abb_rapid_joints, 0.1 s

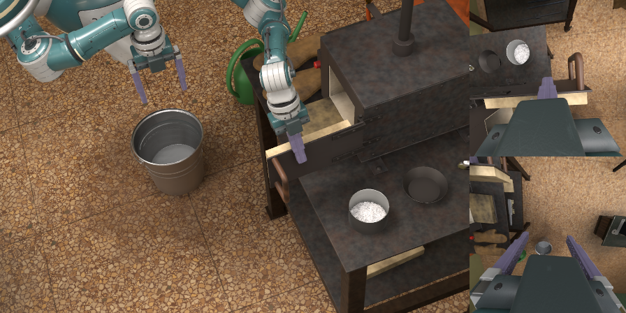R joints 92 -5 -73 82 -90 107 -92, 290 59 1187, 0 0 -100, 0 -100 0, 80. L joints 50 41 -46 74 47 -83 21, 455 308 1012, 26 10 -96, 2 -99 -10, 0. Torso joints 716. Camera 1364 -15 2311, -60 11 -80, 33 94 -11
T_ROB_R: MoveAbsJ [92.1,-5.2,-73.2,82.4,-90.1,106.6,-92.0], vmax, fine, tool0;
T_ROB_R: g_MoveTo 80.0;
T_ROB_L: MoveAbsJ [49.8,40.7,-45.7,74.1,46.9,-82.8,20.5], vmax, fine, tool0;
T_ROB_L: g_MoveTo 0.0;
Set_torso [715.6];

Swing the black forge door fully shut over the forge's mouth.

T_ROB_R: MoveAbsJ [92.1,-5.2,-73.3,82.6,-90.1,106.6,-91.9], vmax, fine, tool0;
T_ROB_L: MoveAbsJ [41.0,49.0,-44.9,94.6,46.5,-88.6,31.3], vmax, fine, tool0;
T_ROB_L: g_MoveTo 0.4;
